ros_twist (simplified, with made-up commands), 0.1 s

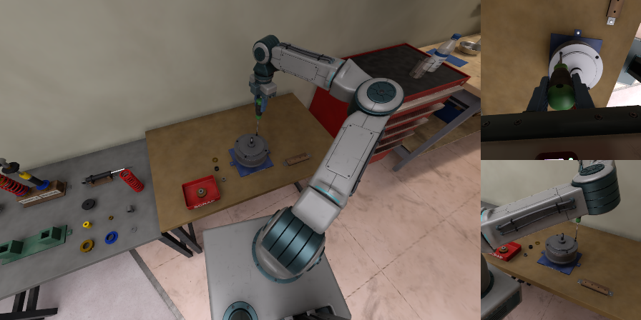R 590 -81 279, 0 1 -100, -93 -36 0, 31. Base. Head -12 55. Camera -6 135 797, 55 -12 -82, -22 -98 0

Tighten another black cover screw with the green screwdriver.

twist: {linear: {x: 0.001, y: -0.005, z: -0.001}, angular: {x: -0.02, y: -0.02, z: -0.06}}
gripper: {position: 0.022}
cmd_vel: {linear: {x: 0.000, y: 0.000}, angular: {z: 0.00}}
head: {pan: 0.00, tilt: 0.00}
